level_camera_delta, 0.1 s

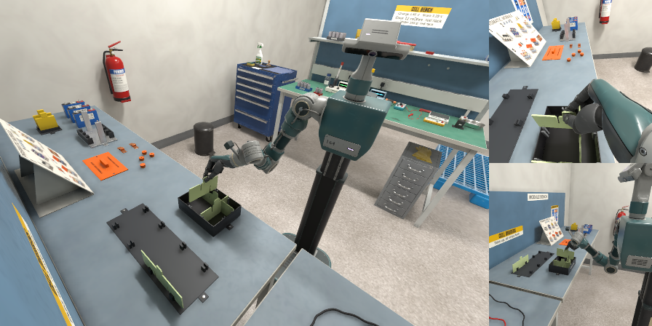R -109 566 710, -53 75 -39, -58 1 81, 0, tips 15 40 124, 17 51 125, 6 46 63, -10 43 56, -22 42 51. Base. Camera 720, 5 56 83, 100 -8 0

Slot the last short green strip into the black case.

R500507500500500500500t506528486i506472484m500500500r500500500l500500500
